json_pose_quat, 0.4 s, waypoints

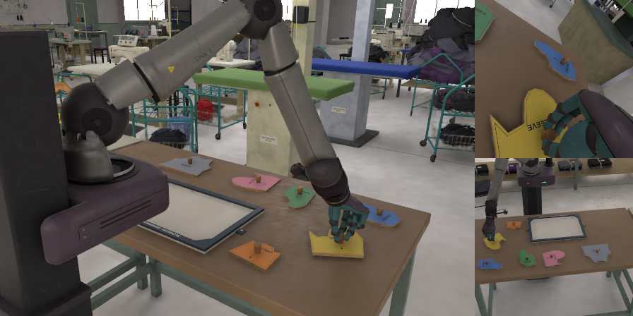R 519 -307 32, 0 0 -100, 96 -27 0, 10, tips 15 31 124, 24 56 125, 5 56 125, -10 42 57, -21 39 53. Base. Camera -372 -614 554, 77 54 -33, 58 -81 1
{"arm": {"position": [0.519, -0.307, 0.032], "rotation": [0.000, -0.798, -0.603, 0.000], "gripper": 0.010, "thumb": [0.015, 0.031, 0.124], "index": [0.024, 0.056, 0.125], "middle": [0.005, 0.056, 0.125], "ring": [-0.010, 0.042, 0.057], "little": [-0.021, 0.039, 0.053]}, "base": [0.000, 0.000, 0.000]}

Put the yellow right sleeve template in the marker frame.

{"arm": {"position": [0.516, -0.280, 0.082], "rotation": [0.001, -0.749, -0.663, 0.000], "gripper": 0.000, "thumb": [0.016, 0.042, 0.121], "index": [0.023, 0.051, 0.123], "middle": [0.006, 0.052, 0.123], "ring": [-0.010, 0.043, 0.056], "little": [-0.020, 0.039, 0.053]}}
